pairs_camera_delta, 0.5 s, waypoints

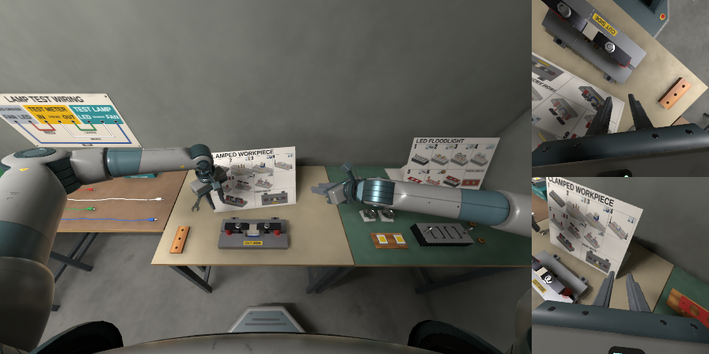R 211 45 721, -36 1 93, 87 -37 33, 28. L -209 112 765, 1 67 74, -70 53 -48, 38. Base. Head 0 48. Camera 793, 0 -66 -75

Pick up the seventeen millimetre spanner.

R: position x=-2 y=+2 z=-7 rotation rx=+0.3 ry=+0.0 rz=-0.1 | L: position x=-4 y=+2 z=-7 rotation rx=+0.2 ry=+0.0 rz=+0.0 | base forward=+30 left=-23 turn_left=+0.0
